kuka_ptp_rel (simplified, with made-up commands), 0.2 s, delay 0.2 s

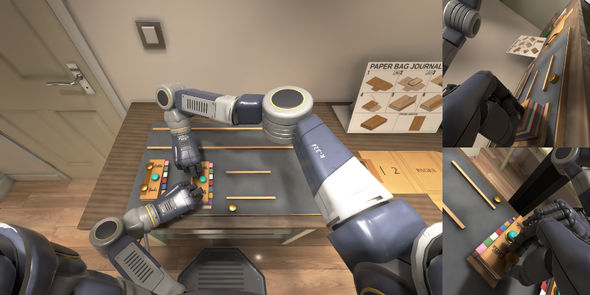R joints -19 85 -100 40 119 -107 -136, 401 87 958, 0 0 -100, -96 -28 0, 16, tips 15 32 124, 23 63 125, 6 63 125, -10 40 62, -21 39 56. L joints 72 -45 -22 127 58 -106 -118, 301 70 947, 53 -40 -75, -25 77 -59, 0, tips 21 -44 81, 17 -50 125, 6 -44 74, -10 -40 66, -22 -39 59. Torso joints 626. Base. Head 0 54. Camera 106 2 1478, 59 0 -81, 0 -100 0

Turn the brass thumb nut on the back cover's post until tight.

R: PTP_REL {A1 9.74, A2 -0.54, A3 0.38, A4 11.85, A5 0.77, A6 14.62, A7 20.23}
R: GRIP(0.6)
R: SET_ring({ring_x 0.1, ring_y 0.5, ring_z -1.6})
R: SET_little({little_x -0.3, little_y 0.0, little_z -1.4})
L: PTP_REL {A1 0.00, A2 0.01, A3 0.06, A4 -0.11, A5 0.01, A6 0.02, A7 -0.11}
